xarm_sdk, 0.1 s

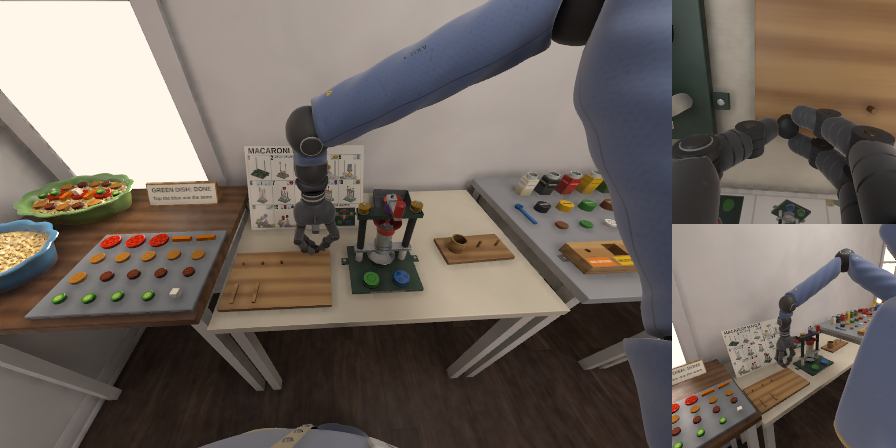R 592 132 79, 1 1 -100, -19 98 1, 10, tips 0 -16 175, 15 17 178, -15 15 177. Head 8 42. Camera 140 10 589, 73 10 -67, 14 -99 0
arm.set_servo_cartesian([591.8, 132.4, 78.9, 179.5, 0.4, -169.2])
arm.set_gripper_position(55)
arm.move_thumb(0.0, -16.3, 175.4)
arm.move_index(15.2, 16.6, 177.7)
arm.move_middle(-15.2, 15.3, 177.0)
head.move(7.9, 41.8)

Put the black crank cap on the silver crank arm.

arm.set_servo_cartesian([593.2, 126.5, 138.2, 179.5, 0.3, -169.2])
arm.set_gripper_position(0)
arm.move_thumb(0.0, -8.2, 172.1)
arm.move_index(15.2, 7.6, 174.8)
arm.move_middle(-15.2, 10.1, 175.0)
